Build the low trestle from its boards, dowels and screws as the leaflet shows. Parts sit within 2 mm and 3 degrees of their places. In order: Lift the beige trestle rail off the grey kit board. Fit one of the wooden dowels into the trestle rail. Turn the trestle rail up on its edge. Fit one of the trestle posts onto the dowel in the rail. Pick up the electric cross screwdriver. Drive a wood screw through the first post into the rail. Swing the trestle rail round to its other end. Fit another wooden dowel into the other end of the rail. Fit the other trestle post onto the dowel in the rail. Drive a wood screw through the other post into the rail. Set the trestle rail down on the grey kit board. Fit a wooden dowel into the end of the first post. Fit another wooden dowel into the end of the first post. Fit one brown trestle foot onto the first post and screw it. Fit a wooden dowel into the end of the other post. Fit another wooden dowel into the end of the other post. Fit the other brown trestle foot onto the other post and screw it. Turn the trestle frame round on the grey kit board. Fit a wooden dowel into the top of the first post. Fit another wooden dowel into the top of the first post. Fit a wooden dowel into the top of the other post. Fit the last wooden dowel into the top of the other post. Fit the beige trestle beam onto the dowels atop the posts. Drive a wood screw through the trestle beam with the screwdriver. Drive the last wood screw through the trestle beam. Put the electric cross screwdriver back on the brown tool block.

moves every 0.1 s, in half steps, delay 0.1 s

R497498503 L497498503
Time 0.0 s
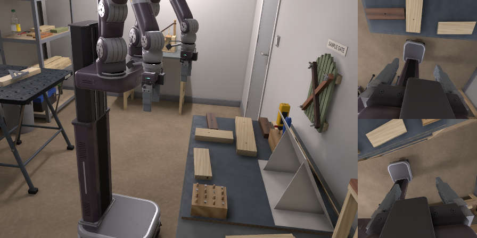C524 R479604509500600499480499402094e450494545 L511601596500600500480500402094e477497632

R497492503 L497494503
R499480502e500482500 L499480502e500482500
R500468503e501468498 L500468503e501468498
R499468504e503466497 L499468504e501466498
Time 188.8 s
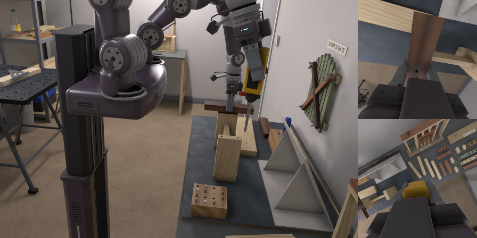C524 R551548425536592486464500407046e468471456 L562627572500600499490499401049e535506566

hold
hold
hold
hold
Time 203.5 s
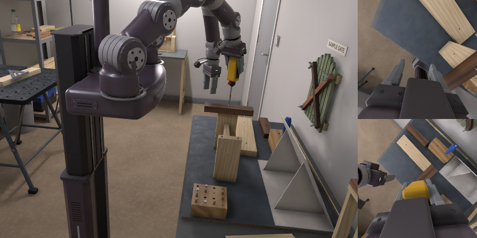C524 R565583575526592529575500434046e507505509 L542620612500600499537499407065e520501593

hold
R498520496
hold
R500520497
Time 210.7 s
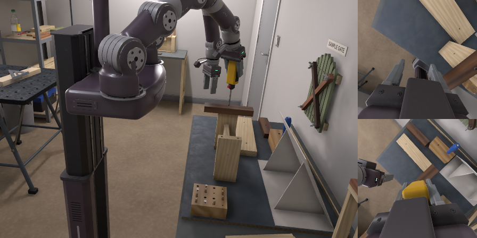C524 R565587575526592530576500435046e508507510 L542620612500600499537499407065e520501593

hold
hold
hold
R500530497
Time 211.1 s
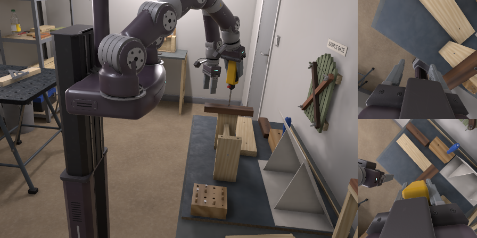C524 R565587575526592530576500435046e508507510 L542620612500600499537499407065e520501593

hold
hold
hold
hold
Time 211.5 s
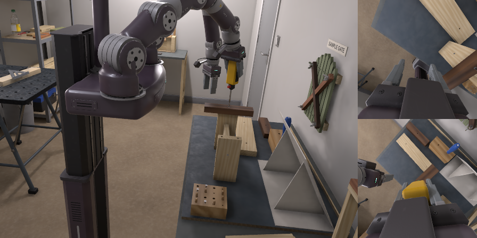C524 R565587575526592530576499435046e508507510 L542620611500600499537499407065e520501593

hold
hold
hold
hold
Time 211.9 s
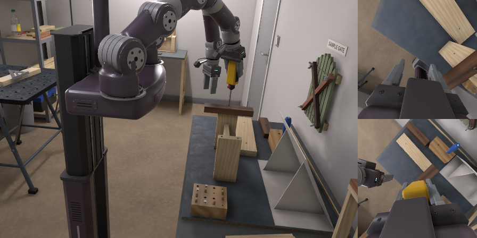C524 R565587575526592529576499435046e508507510 L542620612500600499537499407065e520501593

hold
hold
hold
hold
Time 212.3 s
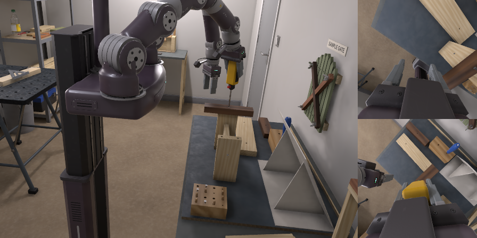C524 R565587575526592529576500435046e508508510 L542620612500600499537499407065e520501593

hold
hold
hold
hold
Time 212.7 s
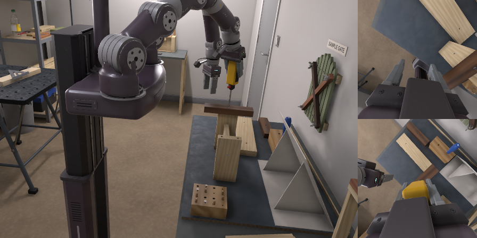C524 R565588575526592530576499435046e508508510 L542620612500600499537499407065e520501593

hold
hold
hold
R498526496
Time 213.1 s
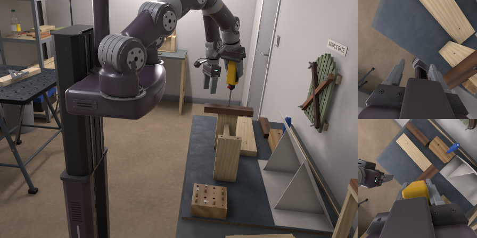C524 R565588575526592529576500435046e508508510 L542620612500600499537499407065e520501593

R498512496
R500484494
R500458479500506503500 L499484489500506500500
R501438448500510500500 L495454469500514500500
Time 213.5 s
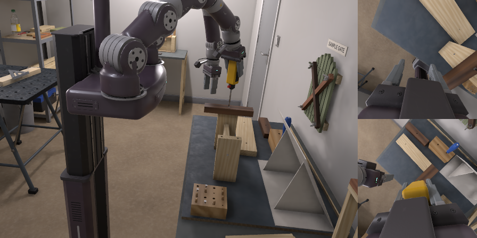C524 R565586575526592529575500434046e508507510 L542620612500600499537499407065e520501593

R499440411501518498500 L490438435502524501497
R498456381500524500500 L487442403501536498500
R502470368500526500500 L488460380500548500494
R506482366497528500500 L489476373499552502500
